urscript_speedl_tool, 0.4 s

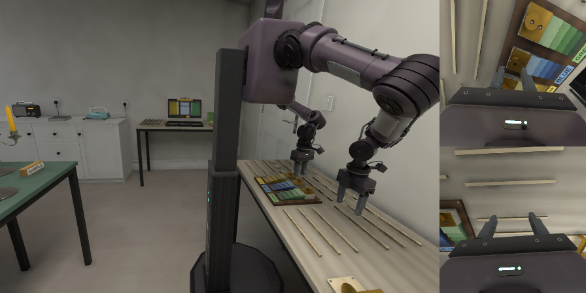R 479 384 623, 0 100 0, 21 0 -98, 69. L 417 395 920, 0 100 0, -91 0 -41, 36. Base. Camera 478, 1 28 96, 100 -4 0

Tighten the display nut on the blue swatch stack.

speedl(in_tool([0.000, 0.000, 0.000, 0.00, 0.00, 0.00]), a=5) # right
rq_move(94) # right
speedl(in_tool([0.023, 0.008, 0.003, 0.00, 0.00, -2.22]), a=5) # left
rq_move(172) # left
set_base([0.000, 0.000, 0.000])
